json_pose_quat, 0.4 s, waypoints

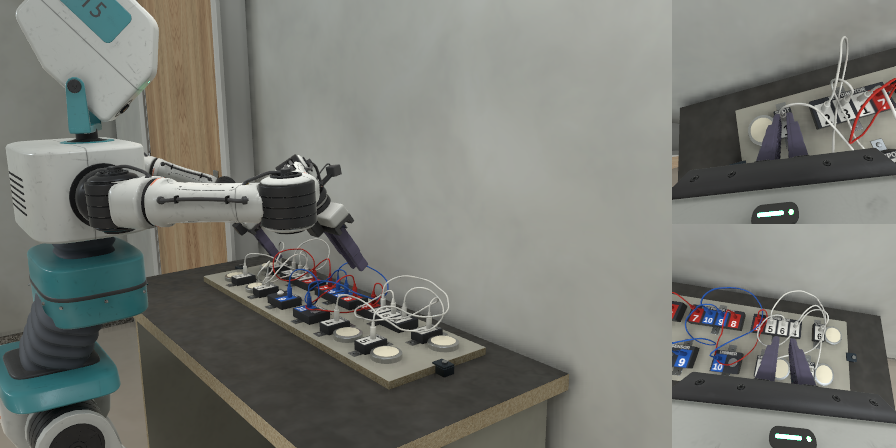R 554 -234 180, 58 -1 -82, 0 -100 2, 18. L 644 306 71, 56 -7 -82, -13 -99 -1, 11. Base. Camera -234 -1322 554, 55 81 -21, 82 -56 -3
{"right": {"position": [0.554, -0.234, 0.180], "rotation": [0.008, 0.953, 0.001, 0.303], "gripper": 0.018}, "left": {"position": [0.644, 0.306, 0.071], "rotation": [0.016, 0.953, -0.065, 0.297], "gripper": 0.011}, "base": [0.000, 0.000, 0.000]}

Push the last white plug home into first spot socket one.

{"right": {"position": [0.554, -0.235, 0.180]}, "left": {"position": [0.642, 0.306, 0.050], "rotation": [0.017, 0.953, -0.065, 0.297], "gripper": 0.000}}
